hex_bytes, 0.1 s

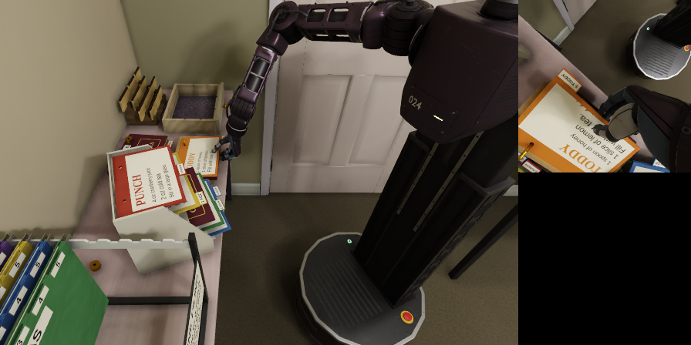R -118 669 762, -81 59 -3, 59 81 2, 13, tips 12 27 104, 20 52 105, 5 52 105, -9 34 53, -19 33 47. Base. Camera 1466, 2 70 71, 100 -3 0

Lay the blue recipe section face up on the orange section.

7F88337CA800800800D728008008008008008008008008008007FE812800800800800800800
